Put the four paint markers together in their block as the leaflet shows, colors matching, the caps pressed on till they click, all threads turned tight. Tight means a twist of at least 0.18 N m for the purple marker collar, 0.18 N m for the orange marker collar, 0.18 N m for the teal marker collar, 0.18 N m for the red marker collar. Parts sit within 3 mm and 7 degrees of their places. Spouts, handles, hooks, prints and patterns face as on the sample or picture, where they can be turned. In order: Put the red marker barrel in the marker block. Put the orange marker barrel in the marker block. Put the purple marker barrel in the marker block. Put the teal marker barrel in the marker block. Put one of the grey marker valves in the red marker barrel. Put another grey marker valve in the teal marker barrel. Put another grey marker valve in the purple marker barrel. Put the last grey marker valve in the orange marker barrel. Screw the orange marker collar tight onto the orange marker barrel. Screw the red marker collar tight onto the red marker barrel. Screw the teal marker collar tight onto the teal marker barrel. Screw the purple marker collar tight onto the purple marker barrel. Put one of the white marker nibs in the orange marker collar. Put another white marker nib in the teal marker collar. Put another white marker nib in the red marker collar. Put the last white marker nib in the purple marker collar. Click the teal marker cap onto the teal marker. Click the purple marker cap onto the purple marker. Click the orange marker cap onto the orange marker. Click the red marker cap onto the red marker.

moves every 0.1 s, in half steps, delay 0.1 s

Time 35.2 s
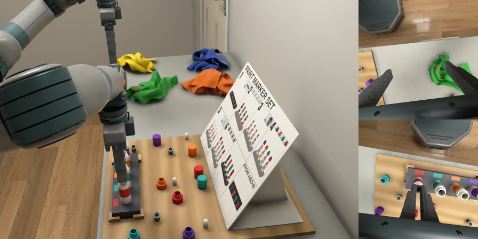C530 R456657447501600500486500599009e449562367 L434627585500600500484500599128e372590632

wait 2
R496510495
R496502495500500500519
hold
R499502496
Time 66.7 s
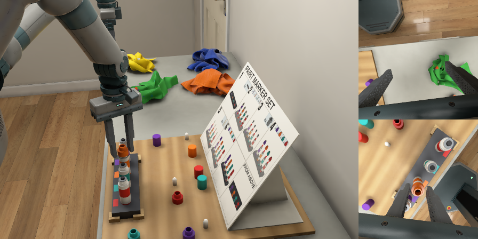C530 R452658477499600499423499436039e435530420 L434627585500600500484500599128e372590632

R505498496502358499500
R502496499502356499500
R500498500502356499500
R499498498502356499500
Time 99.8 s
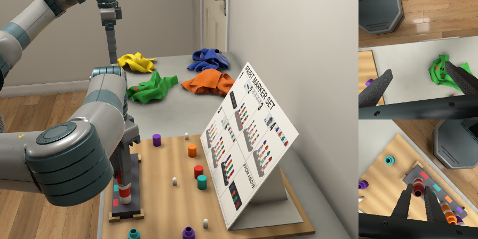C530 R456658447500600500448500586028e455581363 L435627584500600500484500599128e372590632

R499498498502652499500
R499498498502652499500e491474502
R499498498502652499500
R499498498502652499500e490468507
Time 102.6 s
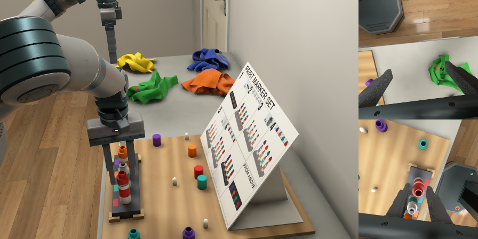C530 R457659447500600500403500475039e443548375 L435627584500600500484500599128e372590632

R498498497500410500500e515530484
R499500498500374500500
R499500498500358500500
R499500498500352500500e521548477
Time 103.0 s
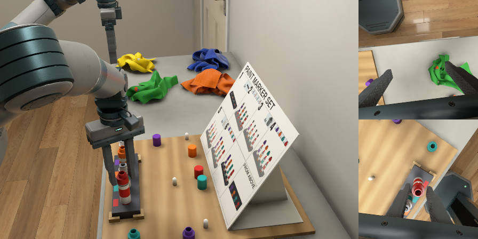C530 R456658447500600500418500443039e445551373 L435627584500600500484500599128e372590632

R498500497500350500500
R499498498500348500500e517542480
R499498498500348500500
R499498498500348500500e515540484
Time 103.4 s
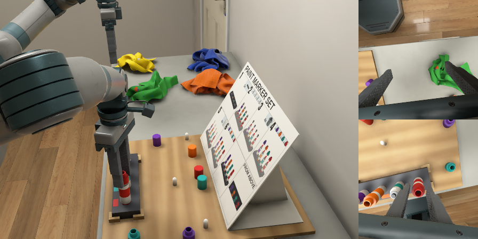C530 R456658447500600500494500400039e448559368 L435627584500600500484500599128e372590632

R499500498500348500500
R499500498500348500500e514538489
R499500498500348500500
R498498497500348500500e512534489
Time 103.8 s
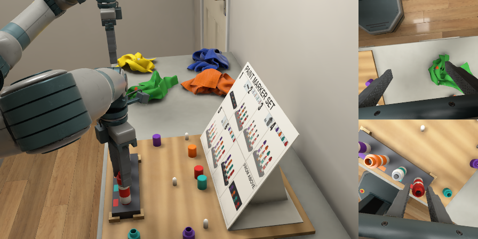C530 R456659447500600500569500428039e450565366 L435627584500600500484500599128e372590632

R498498497500348500500
R499498498500348500500e511532492
R499500498500348500500
R499500498500348500500e511532494
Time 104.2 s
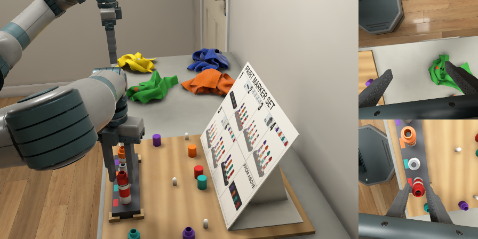C530 R456658447500600500600500501039e452571365 L435627584500600500484500599128e372590632

R499500498500348500500
R498498497500348500500e509530496
R497498500500348500500
R499498498500348500500e509530496
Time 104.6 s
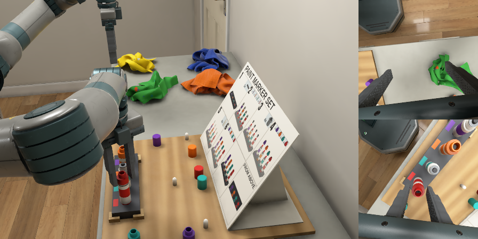C530 R456659447500600500575500566039e453574363 L435627584500600500484500599128e372590632

R499500498500348500500
R499498498500348500500e508526497
R498500497500350500500
R499498498499350498500
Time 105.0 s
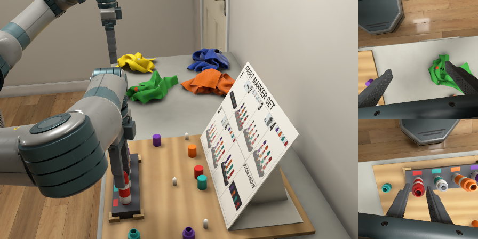C530 R457658447500600500492500600039e455580362 L435627584500600500484500599128e372590632

R498500497499348498500e508524501
R499498498499348498500
R499498498500352500500
R497498500500378500500e506520501
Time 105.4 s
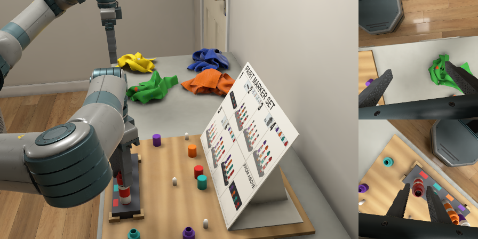C530 R457658447500600500429500570039e456583362 L435627584500600500484500599128e372590632

R499500498500410500500
R499500498500446500500
hold
hold
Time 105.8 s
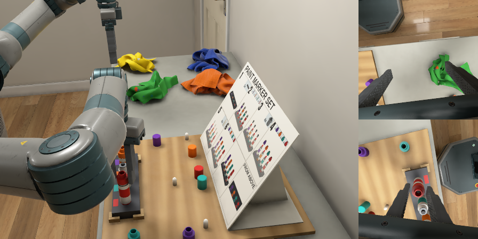C530 R457659447500600500402500519039e456586362 L435627584500600500484500599128e372590632

R499498498500498500461
hold
hold
hold
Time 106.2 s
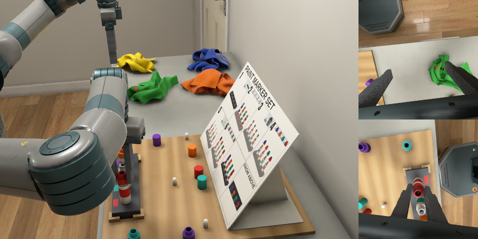C530 R457659447500600500401500517029e456586362 L435627584500600500484500599128e372590632

hold
hold
R496498498500544500500
R496498498500590500500e497484502
R497498500500628500500
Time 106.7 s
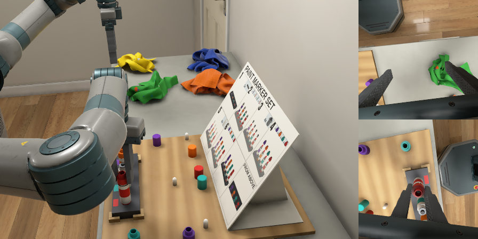C530 R457659447500600500406500534029e456585362 L435627584500600500484500599128e372590632

R499498498500644500500
R499498498500650500500e495476504
R499498498500652500500
R499498498500652500500e494472505
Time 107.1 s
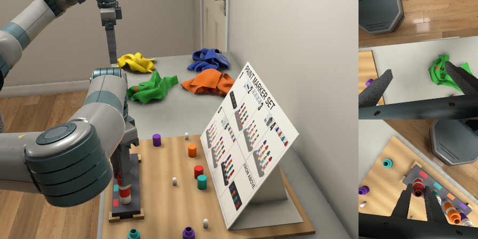C530 R457659447500600500448500586029e456582363 L435627584500600500484500599128e372590632

R499498498502652499500
R499498498502652499500e491470504
R499498498502652499500
R499498498502652499500
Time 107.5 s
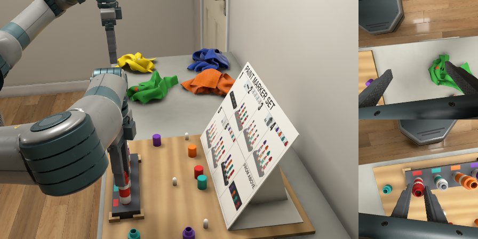C530 R456659447500600500537500593029e454577363 L435627584500600500484500599128e372590632

R499498498500652500500e492472506
R499496498500652500500
R499496498500652500500
R499496498502652499500e489468506
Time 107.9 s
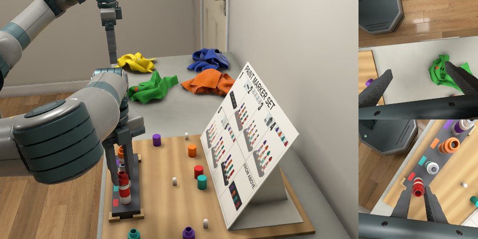C530 R457659447499600500593501537029e453573364 L435627584500600500484500599128e372590632

R499498498502652499500
R499498498500652497500
R499498498499652498500e491466514
R499498498500652500500
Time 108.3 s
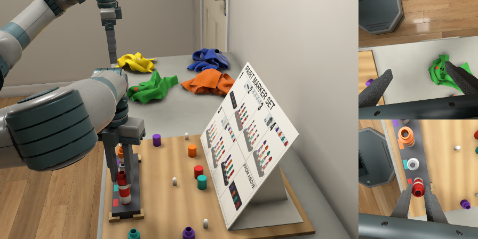C530 R456659447500600500590500457029e451568365 L434627584500600500484500599128e372590632

R499498498500652500500e488462514
R499498498500652500500
R499498498499652498500
R499496498499652498500e486460518
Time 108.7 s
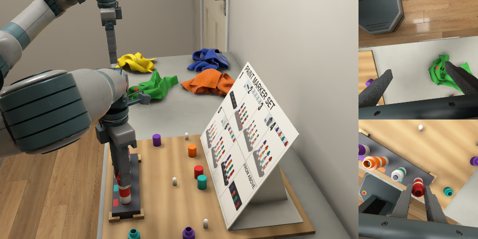C530 R457659447499600500540500409029e450563367 L435627584500600500484500599128e372590632

R499496498499652498500
R499496498500652500500e483456520
R498496497500652500500
R498498497502652499500
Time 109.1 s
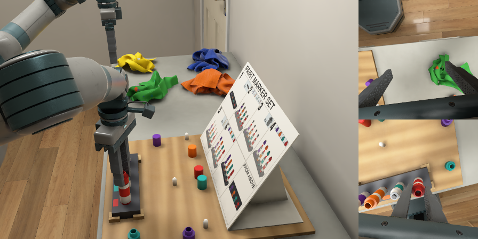C530 R457659447500600500461500408029e447557369 L435627584500600500484500599128e372590632

R498498497500648500500e481454529
R499500498500622500500
R499502498500592500510
R499502498500554500500
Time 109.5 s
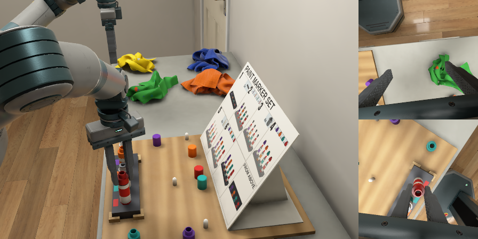C530 R456659447500600500409500459029e444550373 L435627584500600500484500599128e372590632

hold
hold
R498500497500496500500
R496498498500456500500
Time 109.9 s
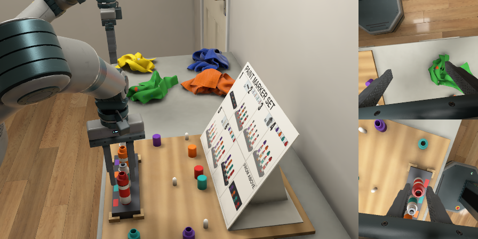C530 R457659447500600500403500475039e443548374 L435627584500600500484500599128e372590632

R497498500499410498500
R499498498499374498500
R499500498500356500500e521546477
R499500498500352500500
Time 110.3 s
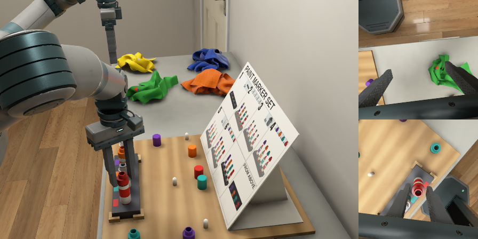C530 R456659447500600500431500428039e446553372 L435627584500600500484500599128e372590632

R499500498500350500500
R499498498500348500500e519544481
R498498497500348500500
R498498497500348500500e515538484
